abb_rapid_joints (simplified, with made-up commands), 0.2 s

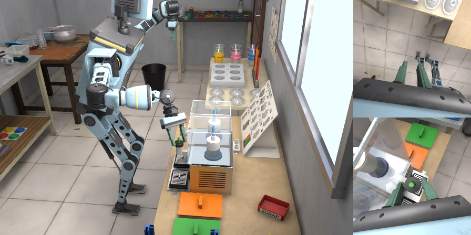R joints 113 84 -94 100 60 -77 74, 480 -612 231, 29 -41 -86, -81 -59 0, 47. L joints 140 70 -82 126 119 -111 62, 334 318 419, 0 0 -100, 0 -100 0, 25. Torso joints 439. Base. Camera 666 -1913 1109, -13 86 -50, 99 13 -3
T_ROB_R: MoveAbsJ [112.9,84.5,-94.0,100.1,60.0,-76.6,74.3], v10, fine, tool0;
T_ROB_R: g_MoveTo 47.2;
T_ROB_L: MoveAbsJ [140.1,69.9,-81.5,125.7,119.0,-111.1,61.8], v10, fine, tool0;
T_ROB_L: g_MoveTo 25.3;
Set_torso [439.1];
Set_base [0.0,0.0,0.0];

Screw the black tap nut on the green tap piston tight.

T_ROB_R: MoveAbsJ [111.6,90.0,-92.5,100.7,66.8,-64.9,49.3], v150, fine, tool0;
T_ROB_L: MoveAbsJ [140.0,69.9,-81.5,125.7,119.0,-111.0,61.8], v10, fine, tool0;
